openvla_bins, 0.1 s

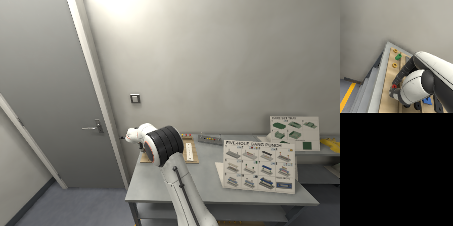R -208 305 943, 0 88 47, 27 -45 85, 0, tips 21 52 177, 23 82 178, 9 63 92, -14 58 82, -31 59 74. Base. Camera 756, 0 -89 -46

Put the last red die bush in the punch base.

129 113 121 128 128 128 0 128 128 128 128 128 128 128 128 128 128 128 128 128 128 128 128 128 128
